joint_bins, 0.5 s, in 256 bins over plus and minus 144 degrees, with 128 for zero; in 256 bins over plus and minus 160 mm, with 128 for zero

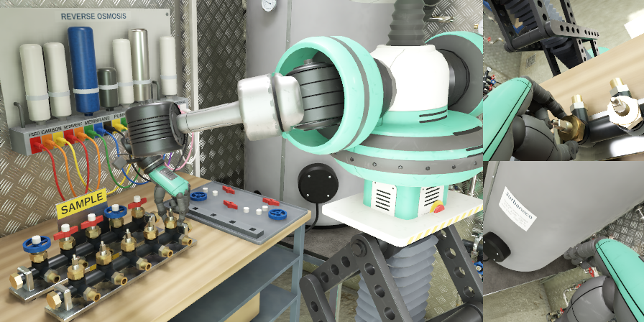R joints 66 118 -15 137 106 -94 58, 264 -355 486, -1 0 -100, 88 -48 -1, 96, tips 15 -12 123, 21 106 124, 4 106 125, -13 107 122, -28 104 102. L joints 73 47 -90 67 112 -95 -130, 434 285 82, 0 0 -100, 85 53 0, 13, tips 13 -26 124, 15 -64 125, 6 -43 72, -10 -40 64, -21 -39 57. Torso joints 335. Base. Camera -505 753 597, 77 -56 -32, -58 -81 1

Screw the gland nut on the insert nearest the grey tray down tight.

128 128 128 128 128 128 128 255 128 128 128 128 128 128 128 128 128 128 128 128 128 128 128 128 128 128 128 128 128 128 0 128 127 128 128 129 127 128 128 124 128 128 125 128 128 126 128 128 128 128
